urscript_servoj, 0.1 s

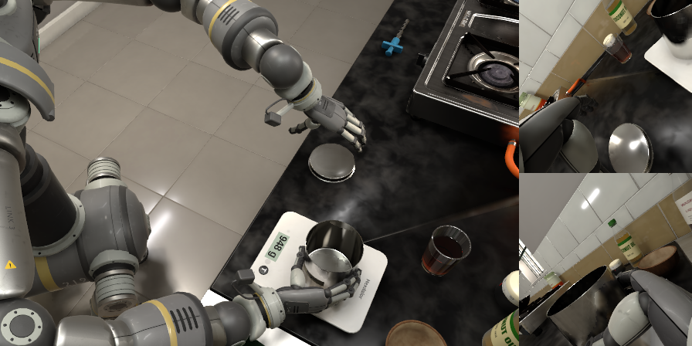R joints 67 87 -86 95 85 34 78, 618 -448 916, 68 71 -18, 73 -68 8, 81, tips 13 -7 104, 17 94 101, 3 93 104, -11 91 102, -24 88 85. L joints 107 -12 -91 56 58 -64 38, 700 -218 946, 6 14 -99, -83 56 2, 81, tips 12 28 92, 18 -108 92, 4 -108 93, -11 -108 90, -25 -101 75. Torso joints 187. Camera 421 -730 1623, 16 57 -81, 96 -28 -1
servoj([1.1628, 1.5114, -1.5055, 1.6562, 1.4868, 0.6008, 1.3694]) # right
rq_move(0) # right
set_thumb([0.013, -0.007, 0.104]) # right
set_index([0.017, 0.094, 0.101]) # right
set_middle([0.003, 0.093, 0.104]) # right
set_ring([-0.011, 0.091, 0.102]) # right
set_little([-0.024, 0.088, 0.085]) # right
servoj([1.8608, -0.2106, -1.5846, 0.9757, 1.0175, -1.1087, 0.6704]) # left
rq_move(0) # left
set_thumb([0.012, 0.028, 0.092]) # left
set_index([0.018, -0.108, 0.092]) # left
set_middle([0.004, -0.108, 0.093]) # left
set_ring([-0.011, -0.108, 0.090]) # left
set_little([-0.025, -0.101, 0.075]) # left
set_torso([0.187])

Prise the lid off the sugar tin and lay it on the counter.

servoj([1.1611, 1.5122, -1.5070, 1.6570, 1.4863, 0.6056, 1.3679]) # right
rq_move(25) # right
set_thumb([0.010, 0.041, 0.099]) # right
set_index([0.017, 0.076, 0.105]) # right
set_middle([0.004, 0.073, 0.106]) # right
set_ring([-0.009, 0.074, 0.105]) # right
servoj([1.8615, -0.2101, -1.5836, 0.9775, 1.0188, -1.1102, 0.6699]) # left
set_thumb([0.011, 0.028, 0.092]) # left
set_little([-0.025, -0.103, 0.072]) # left
